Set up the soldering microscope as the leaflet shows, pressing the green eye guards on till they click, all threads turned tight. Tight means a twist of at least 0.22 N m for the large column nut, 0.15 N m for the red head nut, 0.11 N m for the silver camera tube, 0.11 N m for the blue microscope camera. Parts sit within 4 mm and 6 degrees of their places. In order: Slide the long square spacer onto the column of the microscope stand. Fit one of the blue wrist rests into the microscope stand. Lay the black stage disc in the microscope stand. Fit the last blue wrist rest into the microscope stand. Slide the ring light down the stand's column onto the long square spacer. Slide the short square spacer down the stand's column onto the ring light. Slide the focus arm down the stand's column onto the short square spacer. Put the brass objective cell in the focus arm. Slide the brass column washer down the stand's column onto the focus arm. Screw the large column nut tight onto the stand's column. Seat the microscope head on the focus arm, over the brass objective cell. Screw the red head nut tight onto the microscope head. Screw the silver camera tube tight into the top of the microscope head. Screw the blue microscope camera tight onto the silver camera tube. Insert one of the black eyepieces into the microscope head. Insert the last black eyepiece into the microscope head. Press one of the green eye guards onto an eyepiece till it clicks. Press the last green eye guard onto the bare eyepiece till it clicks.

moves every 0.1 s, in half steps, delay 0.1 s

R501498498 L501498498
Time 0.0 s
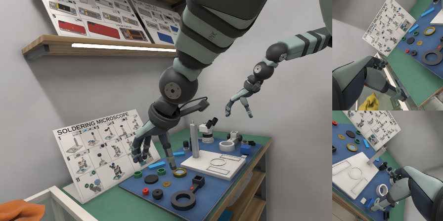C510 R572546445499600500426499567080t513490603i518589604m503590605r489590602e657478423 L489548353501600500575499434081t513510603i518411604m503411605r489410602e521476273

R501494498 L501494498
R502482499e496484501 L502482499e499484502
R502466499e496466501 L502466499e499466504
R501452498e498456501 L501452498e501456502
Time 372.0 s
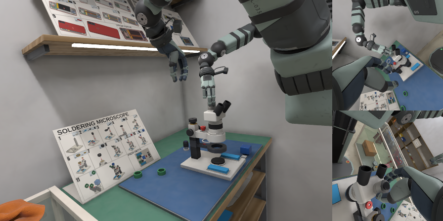C510 R544530442499600500478500402039t512514605i520565606m506566606r492534555e615455476 L510501398501600500442501419030t512482605i520440605m505439605r491466555e526448315

R504498501500500500500
hold
Rt500502500i500498500m500498500
Rt500505500i500494500m500495500
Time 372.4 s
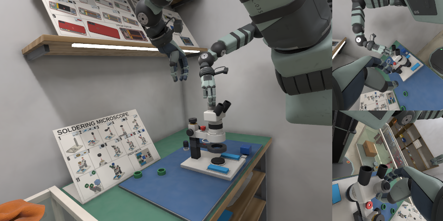C510 R544530442499600500478500402038t512514605i520565606m505565606r492534555e615455476 L511501398501600500442501419030t512482605i520440605m505439605r491466555e526448315

Rt500505500i500493500m500494500
R504500499t500505500i500493500m500494500
Rt500500499i500493500m500494500
Rt501505499i500496499m500498499
Rt501513497i499494498m500496498r500500498
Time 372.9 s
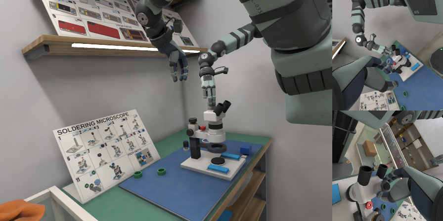C510 R544530442499600500478500402029t512516604i520558606m506559606r492534555e615455476 L511501398501600500442501419030t512482605i520440605m505439605r491466555e526448315

Rt502520495i499492497m499493497
R502498501500502500500r500500497
R502498499500518500500i499491497m500492497
R502498499501542502500t501513497i499492498m500494498r500500498
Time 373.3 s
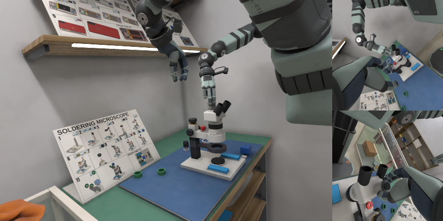C510 R544530442499600501469500405027t513519604i520558605m505559605r492534552e616455476 L510501398501600500442501419030t512482605i520440605m505439605r491466555e526448315

R504498499501570502500t501512498i499493499r500500498
R504498499500594500500r500500498e552498518
R504500499498608501500r500500498
R502500499499608502500t502515497i499492498r500500498
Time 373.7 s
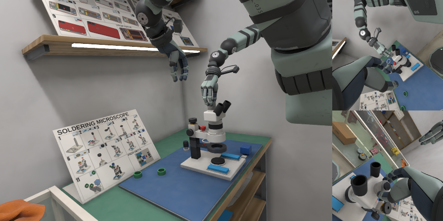C510 R544530442499600500420500439028t512518604i520558606m505559605r492534550e626454479 L511501398501600500442501419030t512482605i520440605m505439605r491466555e526448315

R502498499501590502500t502516496i499491497m500492497r500501498
R502498499500568500500t502518495i498490497m500491497
R502500501500538500500r500501499
R504498501500514500500t502516496i498491498m500492498r500501499
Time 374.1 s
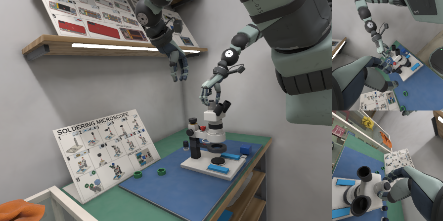C510 R544530442499600500401499486027t512519604i520558605m505559605r492535548e626448473 L510501398501600500442501419030t512482605i520440605m505439605r491466555e526448315

Rt502512497i499493498m500494498
hold
Rt502514497i499491498m500493498
R504498499500510500500t502521494i498487497m499489496
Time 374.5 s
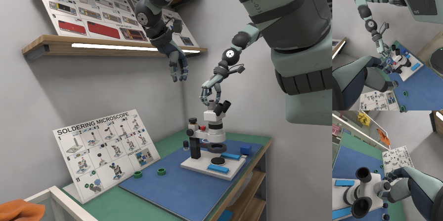C510 R544530442499600500401499487027t512519604i520559605m506560605r492536547e625447473 L510501398501600500442501419030t512482605i520440605m505439605r491466555e526448315

R504498501500524500500t503524492i498486496m499487495
R504498501500532500500t502520495i498488497m500490497
R502498501501532502500t502522493i498487496m500489496e480486478
R504500501501532502500t502521494i498488497
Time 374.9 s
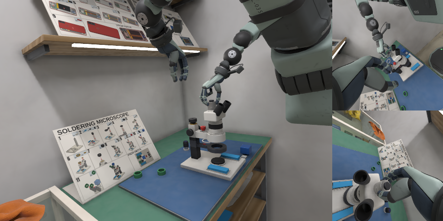C510 R544530442499600500400499508027t512519604i520558606m505559605r492536547e623444468 L510501398501600500442501419030t512482605i520440605m505439605r491466555e526448315

R504500501500534500500t502520495m500490497
R504498501500534500500
R504498501500532500500
R504500501500532500500
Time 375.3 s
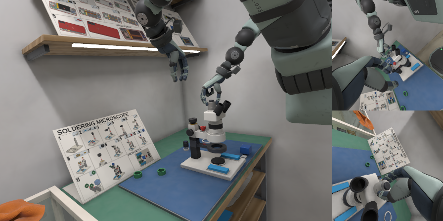C510 R544530441499600500405499532027t513519605i520558606m506560605r492536547e618440461 L510501398501600500442501419030t512482605i520440605m505439605r491466555e526448315

R504500501498532501500
R504500501498532501500t502521493m499489496
R504500501500532500500
R504498499500532500500t502521494
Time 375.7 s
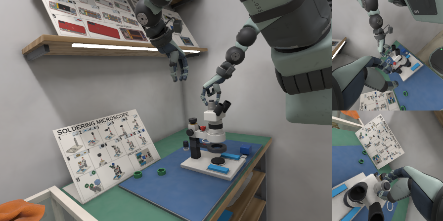C510 R544530441499600499415500553027t513520604i520558606m505560605r492536547e613438452 L510501398501600500442501419030t512482605i520440605m505439605r491466555e526448315

R504498499500532500500t502522493i498487496
R504500501500532500500t502519495i498488497m500490497
R504498501501532502500t503522493i498487496m500488496
R504498501501534502500t504525492i498486496m499487496e476504473
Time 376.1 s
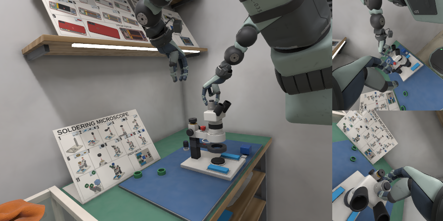C510 R544530441499600499430499572027t511520604i520558606m506560605r492536547e609437444 L510501398501600500442501419030t512482605i520440605m505439605r491466555e526448315

R504500501500532500500t505527490i498484495m499486494
R504498501500490500500m499485494
Ri497485495
hold
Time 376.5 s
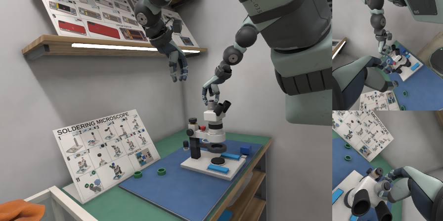C510 R544530441498600499432499573026t513520604i521558605m505559605r492536547e608437445 L510501398501600500442501419030t512482605i520440605m505439605r491466555e526448315

hold
hold
R504498499500512500500
R504498501500524500500t502524492i498486496m500488496
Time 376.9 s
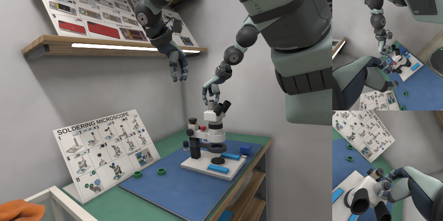C510 R544530441498600499436500577026t512520604i520558605m505559605r492536547e608437444 L510501398501600500442501419030t512482605i520440605m505439605r491466555e526448315

R504498501501528502500t503526491i498485495m500487495
R504498501501526502500t505527490
R504498501500518500500m499486494
Rm499485494
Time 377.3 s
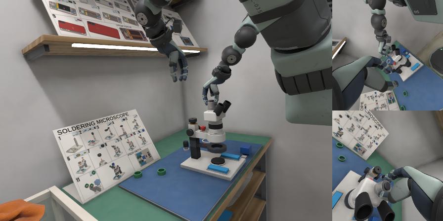C510 R544530441498600500448499585026t510520604i521557605m506560605r492536547e605437439 L510501398501600500442501419030t512482605i520440605m505439605r491466555e526448315

hold
hold
Rt508527490
hold
hold
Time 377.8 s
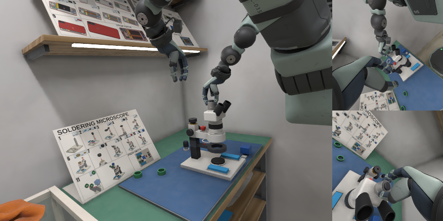C510 R544530441498600500448499585026t510520604i521557605m506560605r492536547e604437439 L510501398501600500442501419030t512482605i520440605m505439605r491466555e526448315

R504498501500510500500
R504498501500516500500
R504498501500512500500t509528490i497485495
hold
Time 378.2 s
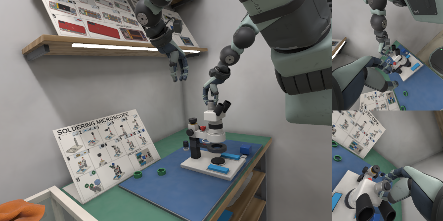C510 R544530441499600500454500589026t510520604i521557605m506560605r492536547e603438437 L510501398501600500442501419030t512482605i520440605m505439605r491466555e526448315

hold
Rt507521494i498489497m499489496
Rt502508499i499496499m499496499
Rt499500500i500501500m500501500
Rt500499500
Rm500501500
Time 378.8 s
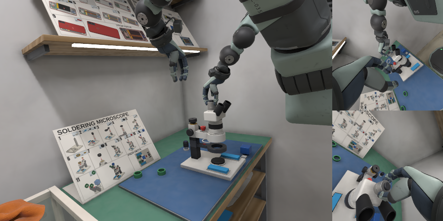C510 R544530441499600500455500589030t510517604i521559605m506561605r492536547e603438437 L510501398501600500442501419030t512482605i520440605m505439605r491466555e526448315

Ri500501500
Rt500498500i500503500m500503500
Rt501493500i499507500m500506500r500499502
Rt502493500m500506500r500499504
Rt502496500m499503500r500498505
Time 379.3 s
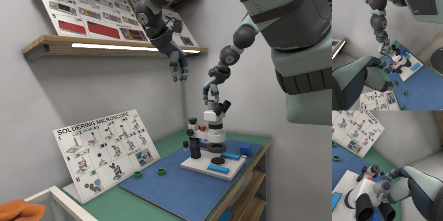C510 R544530441499600500455500589043t512511604i520566606m506567605r492535550e603438437 L511501398501600500442501419030t512482605i520440605m505439605r491466555e526448315

Rm499500500r500499505
Rt501501500r500500504
Rr500500503
Rt500501500
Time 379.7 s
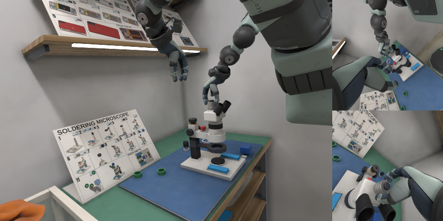C510 R544530441499600500455500589042t513512604i520566605m505567605r492534555e603438437 L510501398501600500442501419030t512482605i520440605m505439605r491466555e526448315

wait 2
R504482499t500497500i500504500m500503500
R504464501t500493500i500507500m500507500
R510460508501490502500
R516468514500478500500
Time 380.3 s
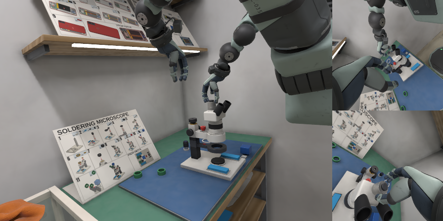C510 R544525441498600500454499589051t512508604i520571606m505571606r492534555e608435438 L510501398501600500442501419030t512482605i520440605m505439605r491466555e526448315

R520482522500470500500
R520494528500464500500
R520504530500462500500
R520510528500462500500
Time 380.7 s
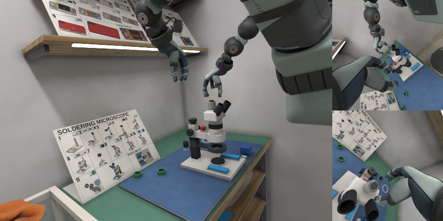C510 R547522447498600500434499576055t512505604i520573605m505574605r492534555e618434448 L511501398501600500442501419030t512482605i520440605m505439605r491466555e526448315

R519514524500462500500
R519514524500462500500
R519516524500464500500
R517518525500464500500
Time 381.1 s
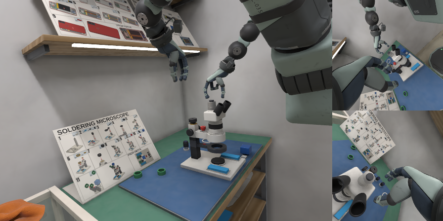C510 R551526453498600500414499552055t512505604i520573605m505574605r492534555e627438462 L511501398501600500442501419030t512482605i520440605m505439605r491466555e526448315

R515520525500462500500
R516520523500462500500
R516520521500462500500
R515522517500462500500
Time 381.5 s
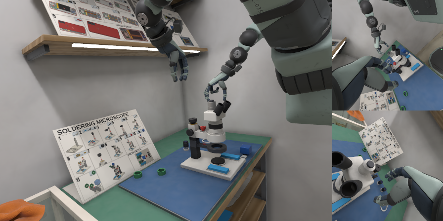C510 R554530459498600499403498526055t512505604i520573605m505574605r492534555e636447474 L511501398501600500442501419030t512482605i520440605m505439605r491466555e526448315

R515522517500462500500
R515524517499462498500
R514524515500462500500
R514524513500462500500
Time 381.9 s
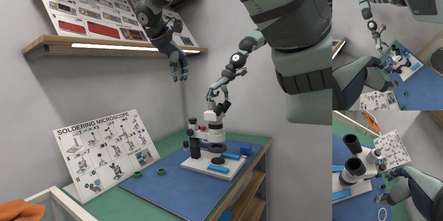C510 R557535462499600499400499498055t512505604i520573605m505574605r492534555e643456483 L511501398501600500442501419030t512482605i520440605m505439605r491466555e526448315

R514526513502462499500
R515526511502462499500
R515526509500462500500
R516526506500462500500
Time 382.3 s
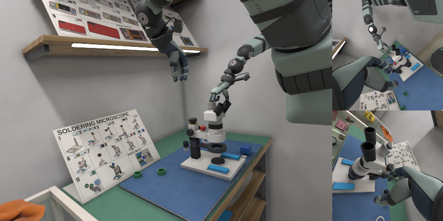C510 R560541465500600499405499470055t512505604i520573605m505574605r492534555e646463487 L511501398501600500442501419030t512482605i520440605m505439605r491466555e526448315

R516526504500464500500
R516526504500464500500
R517524502500462500500
R517524502500462500500
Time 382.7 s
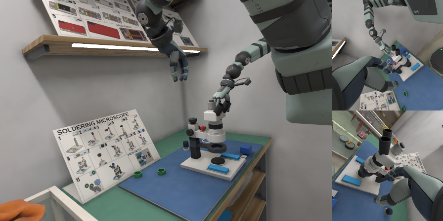C510 R563547466500600499416500445055t512505604i520573605m505574605r492534555e645466489 L511501398501600500442501419030t512482605i520440605m505439605r491466555e526448315

R517524502500462500500e484516510
R518526499500462500500e482514509
R518526499501464502500
R518524499501462502500
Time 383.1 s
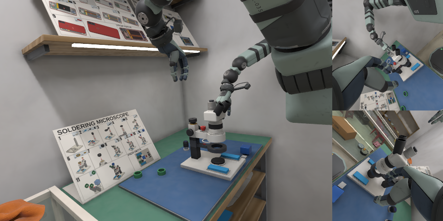C510 R566553467500600499435499424055t512505604i520573605m505574605r492534555e642469490 L511501399501600500442501419030t512482605i520440605m505439605r491466555e526448315

R518524497500462500500
R517522495502464499500
R517524495502464499500
R518524497500462500500
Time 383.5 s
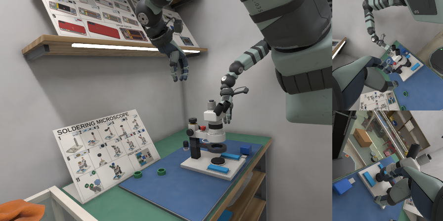C510 R569558466500600500456500410055t512505604i520573605m505574605r492534555e635468490 L511501398501600500442501419030t512482605i520440605m505439605r491466555e526448315

R520522497500462500500
R520522497500462500500
R517522495500464500500
R519522495500464500500
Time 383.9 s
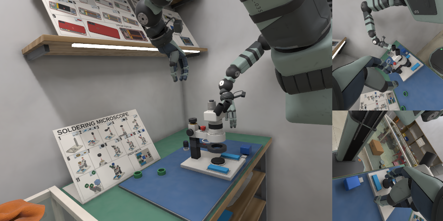C510 R574564466500600500486500401055t512505604i520573605m505574605r492534555e627468489 L511501398501600500442501419030t512482605i520440605m505439605r491466555e526448315

R519522495500462500500
R519522495502462499500
R519522495502462499500
R519522495500464500500
